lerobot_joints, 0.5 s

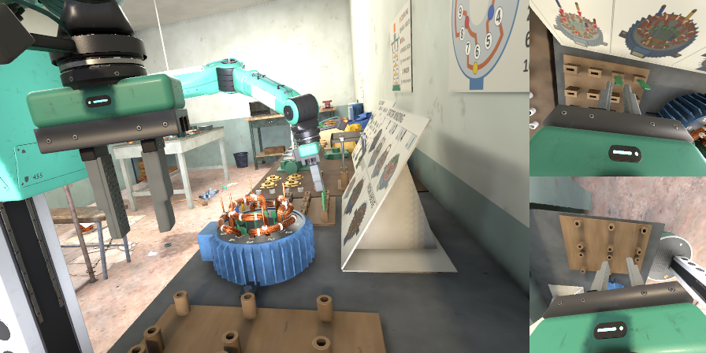R joints 104 60 -101 105 -83 89 -61, 568 -342 1033, 1 0 -100, -96 -26 -1, 32. L joints 97 37 -116 86 91 -63 48, 688 235 887, 14 -1 -99, -1 -100 1, 21. Torso joints 634. Base. Camera 749 -571 1122, -25 94 -23, 97 22 -13
{"right_j1.pos": 104.1, "right_j2.pos": 59.8, "right_j3.pos": -100.8, "right_j4.pos": 104.7, "right_j5.pos": -83.3, "right_j6.pos": 89.0, "right_j7.pos": -61.0, "right_grip.pos": 30, "left_j1.pos": 96.9, "left_j2.pos": 36.6, "left_j3.pos": -115.8, "left_j4.pos": 85.6, "left_j5.pos": 91.5, "left_j6.pos": -62.7, "left_j7.pos": 48.2, "left_grip.pos": 19, "t1.pos": 634.5, "forward.pos": 0.0, "left.pos": 0.0, "turn_left.pos": 0.0}

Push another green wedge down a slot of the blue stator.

{"right_j1.pos": 104.1, "right_j2.pos": 59.8, "right_j3.pos": -100.8, "right_j4.pos": 104.7, "right_j5.pos": -83.3, "right_j6.pos": 89.0, "right_j7.pos": -61.1, "right_grip.pos": 30, "left_j1.pos": 97.0, "left_j2.pos": 36.1, "left_j3.pos": -115.9, "left_j4.pos": 85.0, "left_j5.pos": 91.7, "left_j6.pos": -63.3, "left_j7.pos": 48.0, "left_grip.pos": 0, "t1.pos": 634.5, "forward.pos": 0.0, "left.pos": 0.0, "turn_left.pos": 0.0}
